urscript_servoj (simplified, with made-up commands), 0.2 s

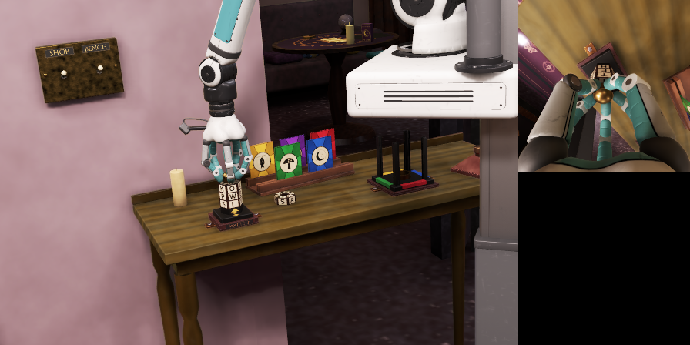R joints 10 51 102 0 26 121, 569 -93 121, 0 0 -100, -67 -74 0, 27, tips 0 -22 147, 18 -11 146, 15 15 146, -9 19 146, -22 -3 146. Torso joints 874. Base. Camera -208 1381 632, 41 -86 -29, -91 -40 -9
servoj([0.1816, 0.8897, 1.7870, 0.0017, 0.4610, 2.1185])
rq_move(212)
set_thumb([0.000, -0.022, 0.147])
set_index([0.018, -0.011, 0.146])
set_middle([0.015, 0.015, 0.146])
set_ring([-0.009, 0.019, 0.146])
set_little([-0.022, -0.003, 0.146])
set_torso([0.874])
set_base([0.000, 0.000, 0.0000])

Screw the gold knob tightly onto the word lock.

servoj([0.1808, 0.8909, 1.7884, 0.0005, 0.4587, 2.1269])
rq_move(209)
set_thumb([0.000, -0.023, 0.146])
set_index([0.020, -0.011, 0.145])
set_middle([0.016, 0.016, 0.146])
set_ring([-0.010, 0.020, 0.145])
set_little([-0.022, -0.005, 0.145])
set_base([0.000, 0.000, 0.0001])
